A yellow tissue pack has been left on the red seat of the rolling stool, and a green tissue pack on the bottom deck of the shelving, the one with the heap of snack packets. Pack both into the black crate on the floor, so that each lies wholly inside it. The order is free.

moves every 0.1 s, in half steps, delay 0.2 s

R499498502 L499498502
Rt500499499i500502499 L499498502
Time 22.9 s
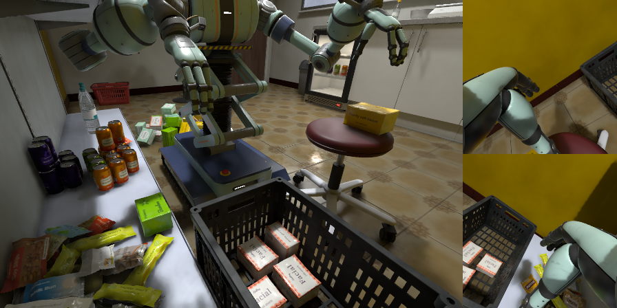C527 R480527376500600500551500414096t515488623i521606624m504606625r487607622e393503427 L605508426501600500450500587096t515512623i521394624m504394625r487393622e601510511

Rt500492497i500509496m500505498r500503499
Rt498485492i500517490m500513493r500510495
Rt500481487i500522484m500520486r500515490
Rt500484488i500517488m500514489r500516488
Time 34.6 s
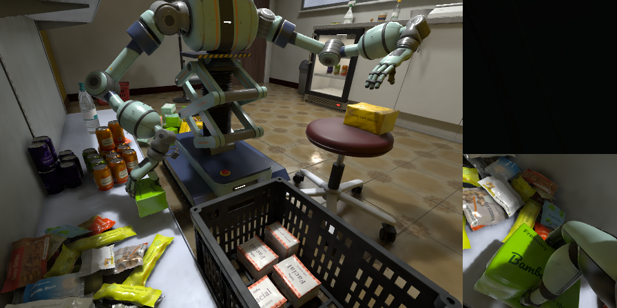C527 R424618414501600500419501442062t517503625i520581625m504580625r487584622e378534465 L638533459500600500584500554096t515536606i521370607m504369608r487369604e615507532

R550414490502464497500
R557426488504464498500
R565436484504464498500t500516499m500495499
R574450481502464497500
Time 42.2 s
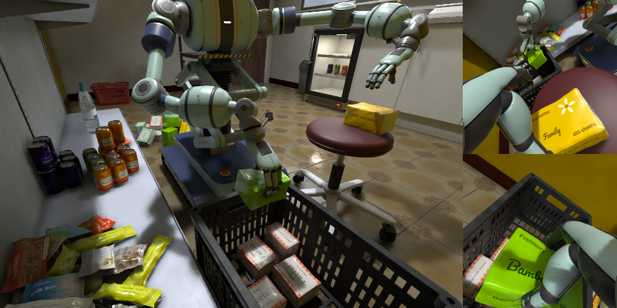C527 R525589384498599511549511413060t516501624i521576626m504576626r487583622e436536430 L638534459500600500584500554096t515536606i521370607m504369608r487369604e621470539

Rt500518500
hold
R499504502t499513500i500494499m500495499 L496502502t500498502i500502502m500503502r500502502
R500526500500502500500t499510500i500495499 L490524497500502500500t500495506i500505505m500506505r500506505
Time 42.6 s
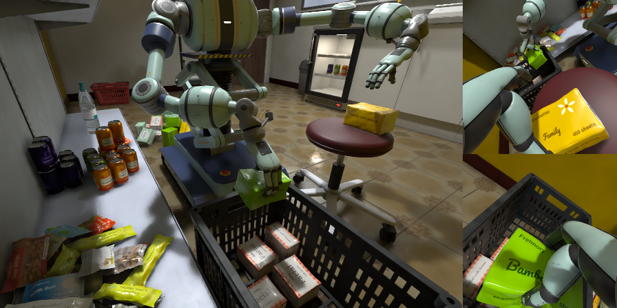C527 R525589384498599511549511413055t516504624i521574625m504575626r487583622e436536430 L638534459500600500584500554096t515536606i521370607m504369608r487369604e621470539

R498554499t499508500i500496500m500496499 L484548495500504500500t500491508i500508508m500509508r500509507
R498578499499502502500t499507500i500496500 L484566495500504500500t500491507i500505504m500505504r500505504
R500592500497502500500t499507501i500496500 L488568496499504502500t500498502i500506504m500506504r500504504
R500594503498502499500t499507500m500496499 L493560500t500500499m500503502r500503503
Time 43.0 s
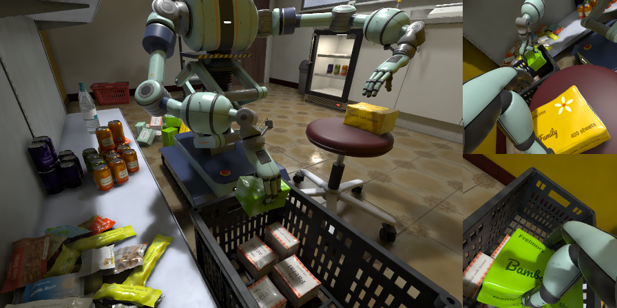C527 R525598383498599512548511413057t516503624i521575626m504575626r487583622e437537431 L636541458500600500585500552096t515530613i521376613m504377615r487376610e621472538

R498596503i501496499 L494550501t500500499i500503502
R498594503t499512500i500494499m500495499 L496542502t500499501
R498592506t499513500i500493499 L498534503t500499501
R498580506t499512500 L499518504t500499501
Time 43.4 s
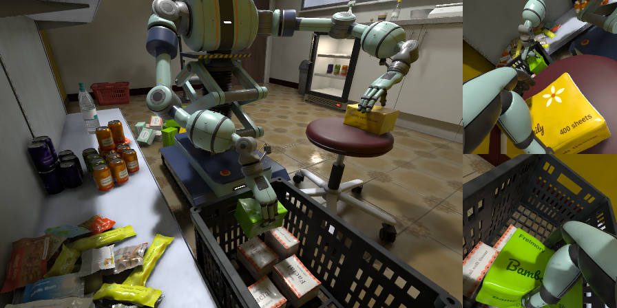C527 R525619383498599511547511412058t516502624i521576626m504575626r487583622e444542437 L635554457499600500586501551096t515528613i521381616m504380617r487380613e621479535

R498566506500500500500t500510500i500494499 L499504502i500499500
R498548506t500508500i500495499m500496499 Lt500498501i500502502m500502501
R498536506t499507500i500496499r500499500 Lt500499500i500501500m500501500
R498526506t499506501 Li501500500
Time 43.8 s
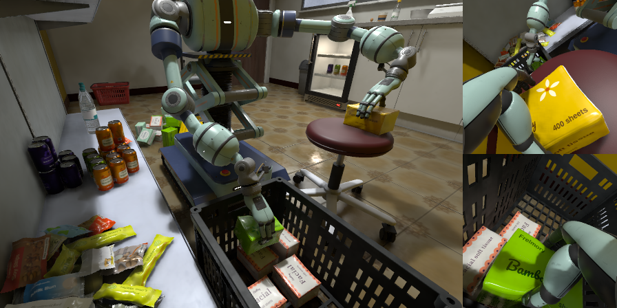C527 R525636383498599512547511412057t516503624i520575626m504575626r487583622e454545441 L635558457499600500586501551096t515526615i521381616m504380617r487380614e621482534

R498518506500498500500i501496500 Li500499499m500499500
R495510506 Lm500499500
R495500506500500500500t500513500i500493499m500495499
R495492506t500519500i500490499m500493499
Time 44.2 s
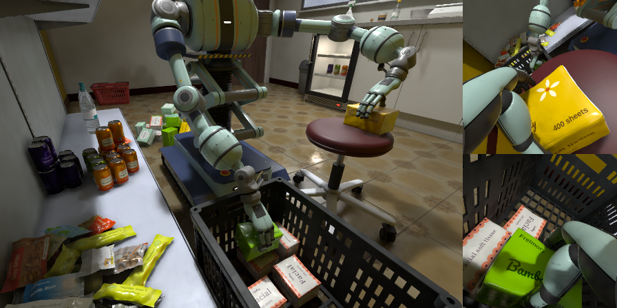C527 R525643383498599512547511413060t516500624i521576626m504576626r487583622e464543444 L635558457499600500586501551096t515525615i521381616m504381617r487380614e621482534

Rt500523499i500488498m500492498r500498499
Rt500518500i500491499m500494499
Rt500512500i500494499
Rt500510500r500499500 Lm500501500r500501500
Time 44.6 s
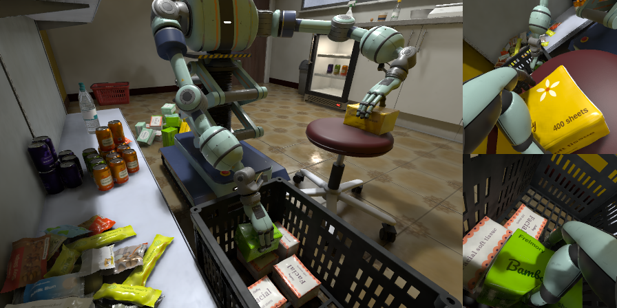C527 R525644383498599512547511413053t516506624i521573626m504574625r487582621e466542444 L635558457499600500586501551096t515525615i521381616m504381617r487380614e621482534

Rt500506501i500499500m500499500r500502501 Lt500497503i500503503m500504503r500504503
Rt499495501i500515501m500515501r500513501 Lt500493505i500507505m500508505r500508505
Rt499484498i500529498m500529499r500523499 Lt500490506i500510506m500510506r500510506
Rt500484497i500529496m500530497r500519498 Lt500491505i500511506m500511505r500511505
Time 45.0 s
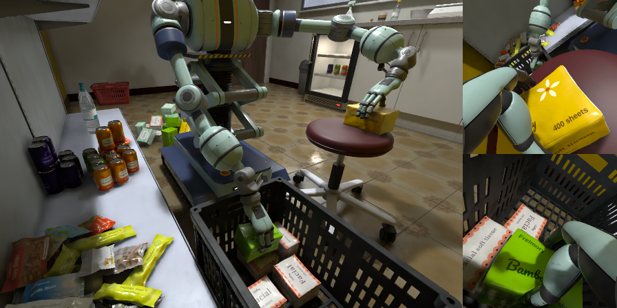C527 R525644383498599512547511413059t516502624i521577626m504577626r487585622e466543444 L635558457499600500586501551096t515524617i521383618m504383619r487382615e621482534

Rt500485496i500523494m500523496r500515497 Lt500493504i500510505m500511503r500511503
Rt501492497i500510496m500510497 Lt500494503i500511503m500511502r500510502
Rt500498499i500501499m500502499 Lt500492502i500511501m500510500r500510501
Rt500501500 Lt500490502i500510500m500510500r500510500
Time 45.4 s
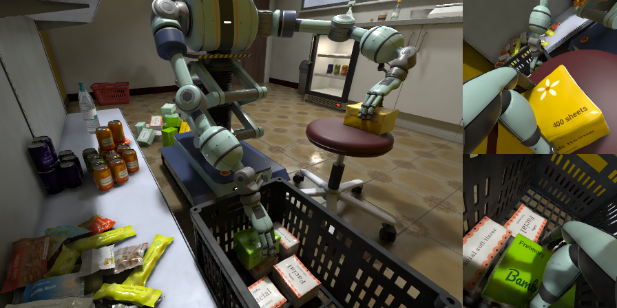C527 R525644383498599512547511413096t515483621i521611622m504611624r487609620e465542444 L635558457499600500586501551096t515514622i521396625m504397625r488397621e621482534

Lt501489502m500511500r500510500
Rt500501500 Lt501498501i500508500m500512500r500511500
Li500509500m500511500r500511500
Li500511500m500505500r500505500
